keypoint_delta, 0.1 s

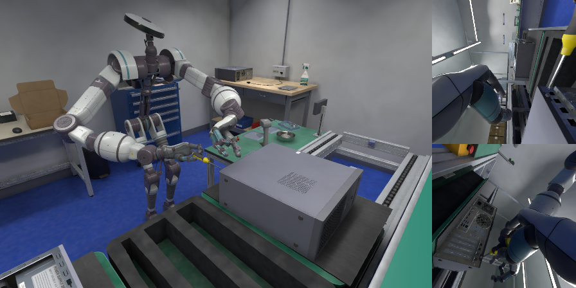R -89 489 950, 69 -13 -71, 69 -19 70, 14, tips 22 40 153, 34 73 154, 9 75 154. L 52 388 781, 38 48 -79, 76 32 56, 24, tips 21 -27 153, 22 -89 155, 9 -54 93. Base. Camera 1496, 0 41 91, 100 1 0

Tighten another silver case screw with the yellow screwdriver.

R495492495520495519500520499t501519494i498489496m500491497 L500500500497498498504501503t500500500i500500500m500500500 B500500500
